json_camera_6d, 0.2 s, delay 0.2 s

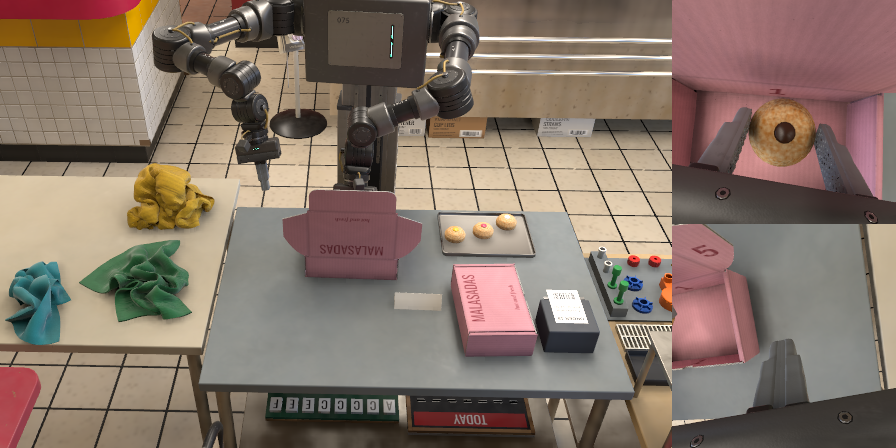R -188 -103 1905, 16 93 34, -99 13 10, 0. L 40 18 1895, -9 98 16, -98 -11 15, 58. Camera 2092, 0 -78 -62
{"right": {"position": [-0.188, -0.103, 1.905], "rotation": [-0.045, 0.346, -0.937, -0.987, 0.131, 0.096], "gripper": 0.000}, "left": {"position": [0.040, 0.018, 1.895], "rotation": [-0.165, 0.141, -0.976, -0.982, -0.113, 0.149], "gripper": 0.058}}

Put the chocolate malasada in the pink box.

{"right": {"position": [-0.187, -0.102, 1.905], "rotation": [-0.045, 0.347, -0.937, -0.987, 0.131, 0.096], "gripper": 0.000}, "left": {"position": [0.005, 0.074, 1.937], "rotation": [-0.179, 0.136, -0.974, -0.979, -0.122, 0.162], "gripper": 0.055}}
